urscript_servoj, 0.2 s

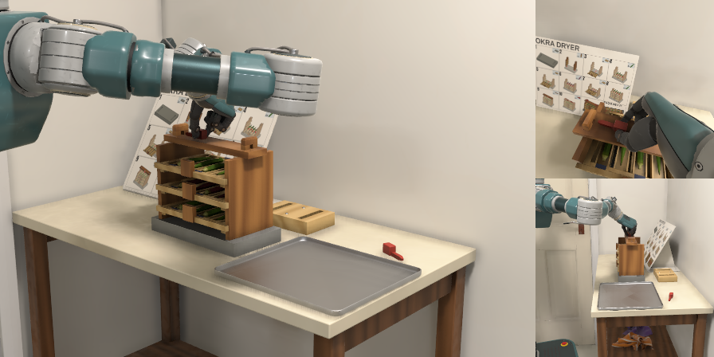R joints 76 63 -81 129 43 -67 105, 516 -120 1003, 18 44 -88, 93 -38 0, 4, tips 16 33 124, 16 59 125, 6 45 63, -10 43 56, -22 42 51. Torso joints 702. Base. Camera -943 -1022 1342, 86 44 -25, 46 -89 0
servoj([1.3260, 1.0960, -1.4123, 2.2529, 0.7571, -1.1777, 1.8341])
rq_move(244)
set_thumb([0.016, 0.033, 0.124])
set_index([0.016, 0.059, 0.125])
set_middle([0.006, 0.045, 0.063])
set_ring([-0.010, 0.043, 0.056])
set_little([-0.022, 0.042, 0.051])
set_torso([0.702])
set_base([0.000, 0.000, 0.0000])

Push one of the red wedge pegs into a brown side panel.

servoj([1.3312, 1.0804, -1.4103, 2.2369, 0.7788, -1.1629, 1.7998])
rq_move(255)
set_thumb([0.016, 0.044, 0.121])
set_index([0.018, 0.049, 0.122])
set_ring([-0.011, 0.043, 0.056])
set_little([-0.021, 0.042, 0.051])
set_base([0.000, 0.000, 0.0002])
